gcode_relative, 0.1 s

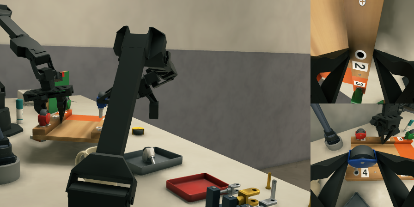R 285 11 1006, -71 53 -46, 56 82 7, 46. L 206 197 910, 24 2 -97, -80 56 -19, 38. Camera -168 -961 1190, 54 83 -18, 84 -54 5

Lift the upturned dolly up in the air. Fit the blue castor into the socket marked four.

T1 G91 G1 X0.0 Y1.0 Z-0.3 A0.0 B0.0 C0.0 S42.1
T2 G91 G1 X0.0 Y0.0 Z0.0 A0.0 B0.0 C0.0 S33.6
